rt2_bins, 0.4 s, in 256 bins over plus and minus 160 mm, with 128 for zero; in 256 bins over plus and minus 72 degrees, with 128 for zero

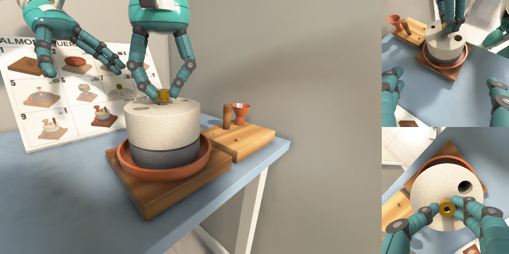R 477 100 960, 0 0 -100, -17 99 0, 17, tips 0 -17 146, 12 17 147, -12 18 147. L 518 267 993, -17 -65 -74, -97 26 -1, 126, tips 0 76 146, 12 -74 147, -12 -75 146. Base. Head 8 22. Camera 194 13 1005, 92 13 -37, 14 -99 0

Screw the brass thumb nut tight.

0 126 128 128 127 128 44 250 128 128 128 128 128 128 128 128 128 128 128 128 128 128 128 1 128 128 128 128 128 128 128 128 128 128 128 128 128 128
